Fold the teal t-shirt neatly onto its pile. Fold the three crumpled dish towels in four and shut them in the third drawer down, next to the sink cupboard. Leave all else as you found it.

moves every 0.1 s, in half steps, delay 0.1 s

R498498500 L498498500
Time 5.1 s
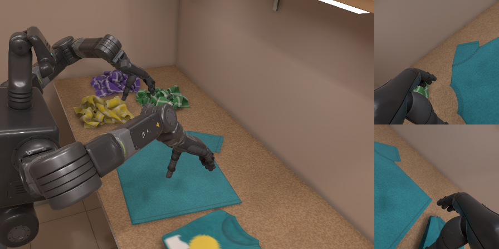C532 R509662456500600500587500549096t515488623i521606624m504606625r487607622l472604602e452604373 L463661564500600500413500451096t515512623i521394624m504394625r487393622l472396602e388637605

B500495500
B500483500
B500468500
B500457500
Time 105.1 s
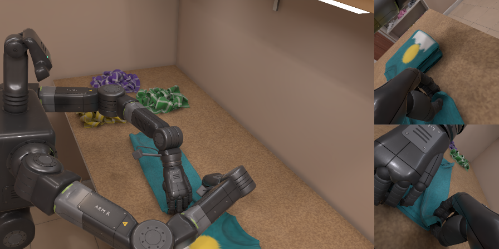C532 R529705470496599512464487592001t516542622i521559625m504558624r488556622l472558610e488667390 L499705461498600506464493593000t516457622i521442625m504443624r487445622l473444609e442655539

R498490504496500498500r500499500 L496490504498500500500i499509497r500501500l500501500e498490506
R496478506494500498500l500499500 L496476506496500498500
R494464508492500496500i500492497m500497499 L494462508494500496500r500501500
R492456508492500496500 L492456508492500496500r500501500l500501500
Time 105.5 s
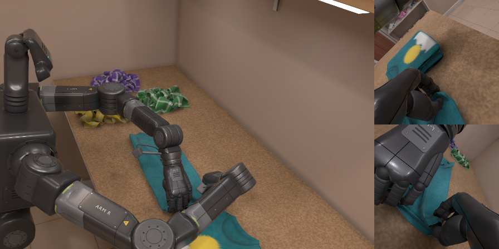C532 R529703470496599510464489593000t516543621i521558625m504558624r488555622l472557610e489666391 L499703461498600505464494593000t516457622i521442625m504444624r487446622l473445609e442653540

R492456508492500496500 L494458508
R494466506494500496500t501508497 L494468506496500498500
R496482502496500498500r500499500 L496482502
R498492500 L498492502
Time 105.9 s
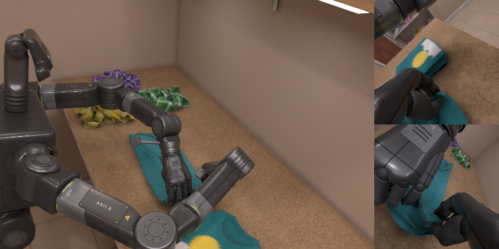C532 R528695472499600504464496593000t516543621i521558625m504558624r488555622l472556610e490663393 L498695462500600501464499593000t516457622i521442625m504444624r487447622l473446609e441650544

hold
hold
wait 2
R496498502 L496500502
hold
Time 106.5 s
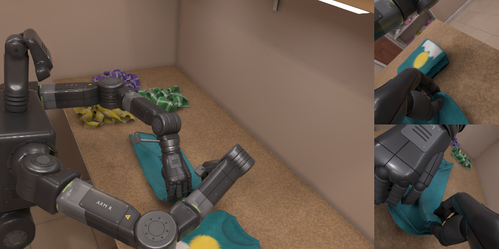C532 R528694471499600503464496593000t516543621i521558625m504558624r488554622l472556610e490662393 L498695463500600500464500593000t516457622i521442625m504444624r487447622l473446609e441650544

L496498502
hold
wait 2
R493478512 L491478510496500500500
R489460525498500498500 L485460523494500498500
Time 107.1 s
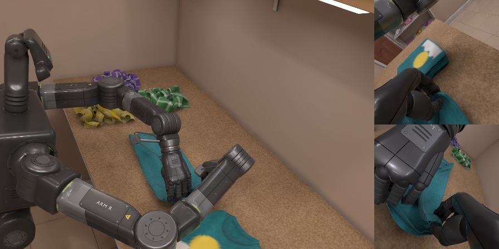C532 R528694472499600503464496593000t516543621i521558625m504558624r488554622l472556610e490663393 L498694463500600500464500593000t516457622i521442625m504444624r487447622l473446609e441650545

R488450533496500498500 L483452531494500496500e488468535
R486450533496500498500 L483452531494500498500e486458535
R488452535496500498500 L483452531494500498500e486468533
R486456537496500498500 L482454535494500498500
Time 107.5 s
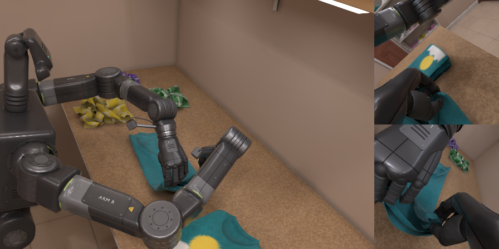C532 R526684478500600501464499593000t516543621i521558625m504558624r488554622l472556610e493659398 L495685469502600495464505593000t516457622i521442625m504444624r487447622l473446609e438644553

R484454543496500498500 L480456539494500498500
R482458547494500498500e514472543 L478460545494500498500
R481460553494500496500 L476460549492500496500
R477462557496500496500 L473462555492500496500
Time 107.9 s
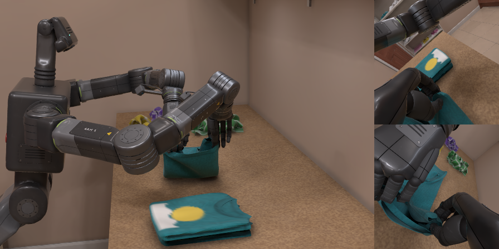C516 R516614590500600498493502600000t516543621i521558625m504558624r488554622l472556610e466591522 L483614590501600491493509599000t516457622i521442625m504444624r487447622l473446609e453579689

R494464570496500499500 L491464567494500500500
R494462577496500499500 L490464576494500500500
R494466583493500498500 L490468583492500501500
R494470587493500498500e525466574 L491472586492500501500
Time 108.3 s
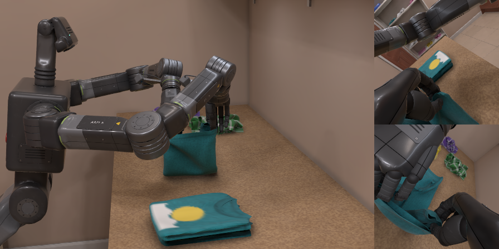C516 R516605607501600493493507600000t516543621i521558625m504558624r488554622l472556610e472586534 L481605607502599484493516598000t516457622i521442625m504444624r487447622l473446609e449580704

R492476590496500499500 L490478589492500501500
R492482588496502499500 L490484589491500499500
R492494590493502498500 L490496589491500499500
R492504590493504498500 L492506588489500500500i500510497e454532561
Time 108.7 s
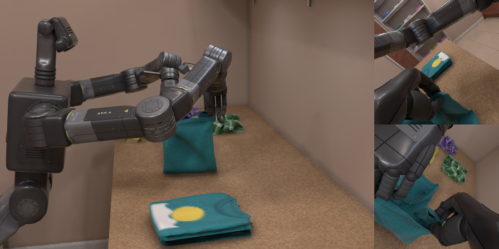C516 R515601626500599488494512599000t516543621i521558625m504558624r488554622l472556610e476580550 L480601626502597477493523597000t516457622i521442625m504444624r487447622l473446609e441584720

R492516588495506498500 L492518588489502500500e448536562
R493524586495506498500 L492526584489502500500m500503499
R492532584496506499500 L491534580489500500500t501490496r500501500
R492536577496506499500 L493538575489500500500
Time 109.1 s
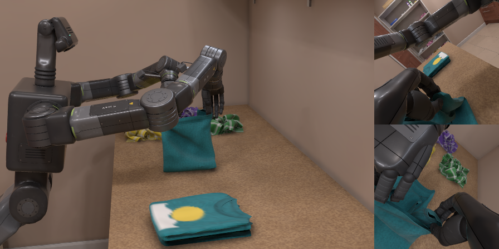C516 R514605646501599483498517599000t516543621i521558625m504558624r488554622l472556610e478578567 L478606644502595469494531595000t516457622i521442626m504444624r487447622l473446609e430592733

R492536567496506499500e492500567 L494538566492500501500
R494534560496506499500 L494538560492500501500
R495534551495506498500 L495536551494500500500l500501500
R494540547496504499500 L495540544494500500500
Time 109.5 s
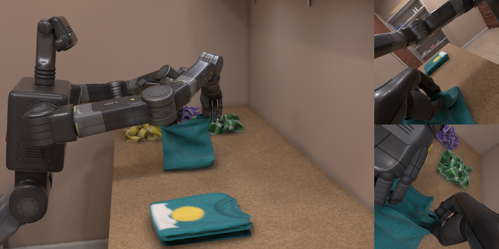C516 R513614661499598479502521598000t516543621i521558625m504558624r488554622l472556610e476579582 L477615659503592462493538592000t516457622i521442626m504444624r487448622l473446609e418600741

R496540542496502499500e485504552 L497540539494500500500
R497542537496504499500e484502549 L497544537496500499500e473518512
R497538533497504499500e485508546 L495544532496500499500e476514511
R494542530497504499500 L496542529496500499500
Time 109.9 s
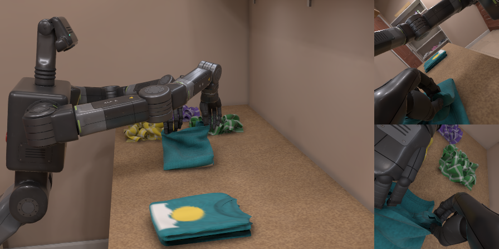C516 R512623670499597475505525597000t516543622i521558625m504558624r488554622l472556610e473580593 L477624668503591458493542590000t516456622i521442626m504444624r487448622l473447609e411606745

R495542527497502499500 L497542527496500499500
R496538525497502499500 L497540522
R498524511 L496524512
R498506501 L497506503500500500500
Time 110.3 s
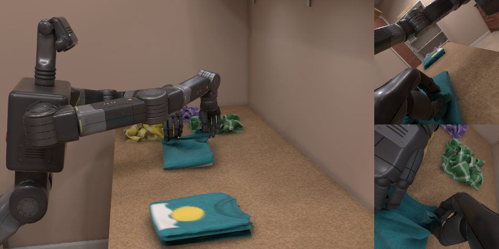C516 R512632676498596473507527596000t516543622i521558625m504558624r488554622l472556610e469584602 L476634674503589455494545589000t516456622i521442626m504444624r487448622l473447609e406610746

hold
L499498496
hold
hold
R499498496 L501498496
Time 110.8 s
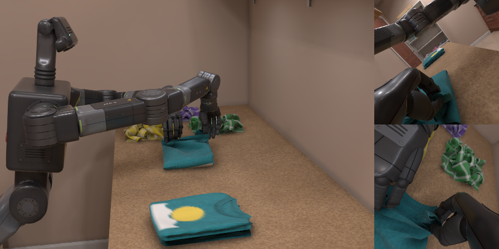C516 R512632676499596473507527596000t516543622i521558625m504558624r488554622l472556610e469585603 L476634674503589455494545589000t516456622i521442626m504444624r487448622l473447609e406610746

R498498494
hold
L499496496
hold
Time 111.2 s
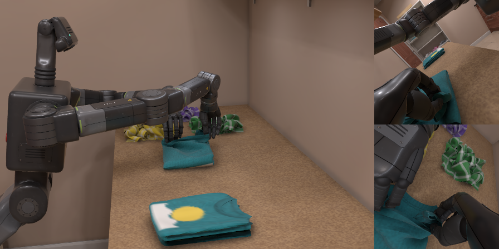C516 R512633676499596473507527596000t516543622i521558625m504558624r488554622l472556610e469585602 L476634673503589455493545589000t516456622i521442626m504444624r487448622l473447609e406610746

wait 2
R497500503502502499500 L498500505502500499500
R496500512504504501500 L498504513506500500500
R495502517504504501500 L497506516507500502500
R497502514504504501500 L497504514507500502500
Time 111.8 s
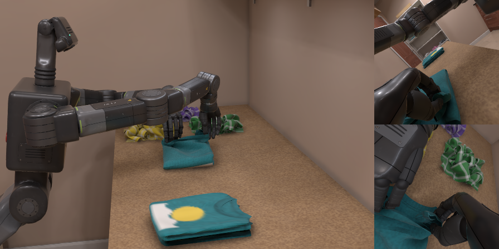C516 R512633677498596474508526596000t516543622i521558625m504558624r488554622l472556610e469585603 L476634674503590456494544589000t516456622i521442626m504444624r487448622l473447609e406610746

R496502508506504500500 L497502510511500500500t500494498i499508497m500502500r500499500l500498500
R497500503510504498500i499493498 L499500504515500501500t500503501i500502499m500498501r500495500l500494500
R496498501512502498500t500504499i499495499m500498500r500502500l500501500 L501498502517500500500t499509503i500499500m500496501r500492500l500494500
R496498501510502498500t500495502i499500500m500502501r500506500l500505500 L499498503517500500500t499509503i500498500r500493500l500493500
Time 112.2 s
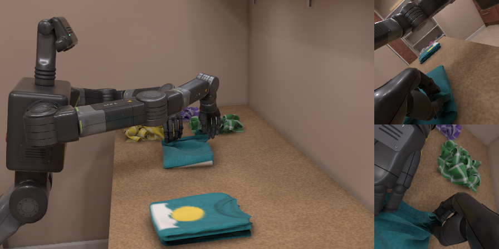C516 R511634680497598479511521597000t516543621i521558625m504558624r488554622l472556610e469586602 L476636678502593464493536593000t516457622i521442626m504444625r487447622l473444609e406608746

R495498504510502498500t499490502i500504500m500505501r500508500l500506500 L497498503517502500500t499510501i500495500m500495500r500494500l500494500
R495500504510502498500t499490502l500506500 L499500503518502502500t500503500i500498500m500498500r500498500l500497500
R494500502510502498500t500490501i501506500m500505500r500506500l500507500 L501498502518500502500t500505500i500495500m500495500r500495500l500495500
R494498502510502498500t500495501i500503501m500502500r500503500l500504500 L499500503517500500500t500501500i500498500m500498500r500498500l500498500
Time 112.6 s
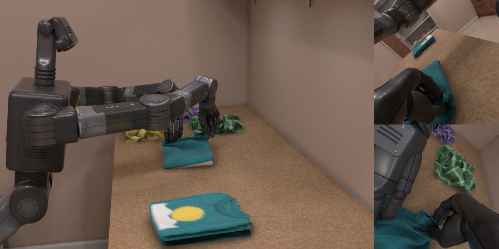C516 R511634682499599487513513598011t515535624i521561625m504561625r488561622l472562610e471588598 L476636679502597476494524597014t515468625i521439625m504439625r487439622l473436609e408605746

R494498502510502498500t500494500i500505500m500505500r500505500l500505500 L499500503515500501500t500505500i500495500m500495500r500494500l500495500e508482499
R495500504512502498500t500497500i500502500m500503500r500503500 L499500504517500500500t500502500i500499500m500498500r500498500l500498500
R495500510515502499500t500497500i500503500m500503500r500503500l500503500e505502485 L500498511520500501500t500504500i500497500m500496500r500496500l500496500
R494500517516504498500t500498500i500502500m500502500r500502500l500502500e505496485 L498498518520500501500m500498500r500499500l500498500
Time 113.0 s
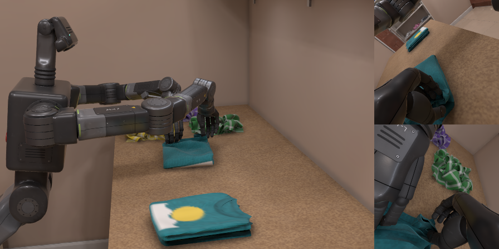C516 R510634683500600494514505599024t515527624i521566625m504566625r488567622l472569610e473590593 L476637681501599488493512599022t515472625i521435626m504434625r487433622l473432609e410602746

R492498520518504498500e504502488 L500498523522500501500i500497500m500498500r500498500l500498500
R492498520520504497500t500498500i500502500r500501500l500501500 L499498526522500501500t501502500m500499500
R494498519518504496500m500501500r500501500 L497498522522500501500m500499500l500499500
R492496520516506496500t500497500i500503500m500503500r500503500l500503500 L497496522520500501500t500502500i500498500m500498500r500498500l500498500
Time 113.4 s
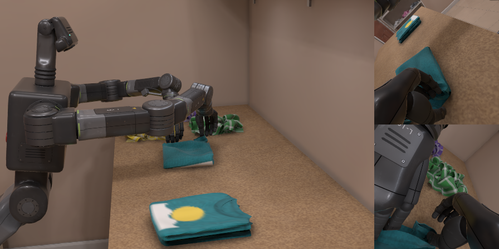C516 R509635688502600508517492598028t515526624i521568625m504568625r488569622l472571610e474591590 L477637687500600504493496600027t515474625i521432625m504432625r487431622l473430609e412599746

R495472517512508498500t500497500i500503500m500504500r500503500l500504500 L497474522509500501500t500504500i500496500m500496500r500496500l500496500
R495448510504510501500r500503500 L499452520496500499500t500502500i500498500m500498500r500498500l500498500
R499436503500512500500t500496500i500503500m500503500r500504500l500504500 L497442510491500499500t500504500i500496500m500496500r500496500l500496500
R501440496498514501500r500503500 L497444497492500501500t500502500i500498500m500498500r500498500l500498500
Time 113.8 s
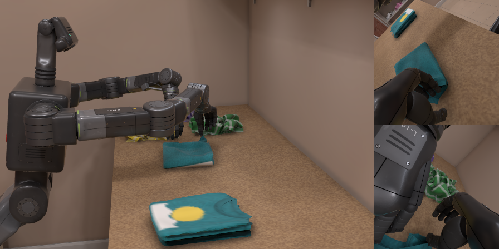C516 R509629693504599515523484596034t515523624i521572625m504572625r488572622l472574610e475589589 L476632692500599510493490599034t515477625i521429626m504429625r487428622l473427609e412596746

R507444485496514501500t500496500i500504500m500504500r500504500l501504500 L498448484494500500500t500505500i500496500m500496500r500495500l500495500
R512446474494514502500m500502500r500502500l501502500 L500450472496500499500t500502500i500499500m500498500r500498500l500498500
R517448464496514501500t501496500i500504500m500504500r500503500l500503500e501460485 L501452461496500499500t500505500i500496500m500496500r500496500l500496500e518482491
R520450456496514501500i500502500m500502500 L499454451494500500500t500502500i500498500m500498500r500499500l500499500e521482488
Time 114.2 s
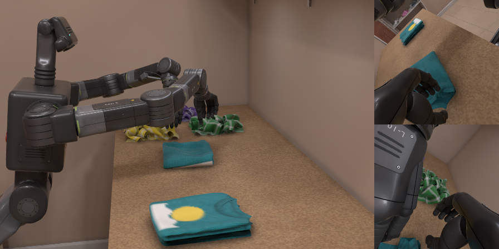C516 R510617690504599512533487594042t514518624i521576625m504576625r488576622l473578610e475581588 L476621690500600505493495600041t515481625i521425626m504425625r487424622l473422609e413593745

R525452446494514502500t500496500i500504500m500504500r500504500l500504500 L498456437494500500500t500505500i500495500m500495500r500496500l500495500e526486484
R524458444496514501500 L499462432494500500500e531488480
R516474462498508501500 L499476456
Rt500499500 L498492484
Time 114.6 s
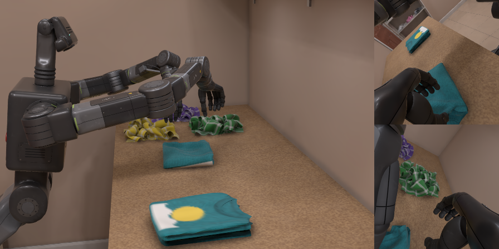C516 R516608680504600509543490590050t515514624i521580625m504580625r487580622l472583610e475574581 L476612677500600500493499600050t515486625i521421626m504420625r487420622l473418609e419589742

R497498499
L498498501
hold
R499496496
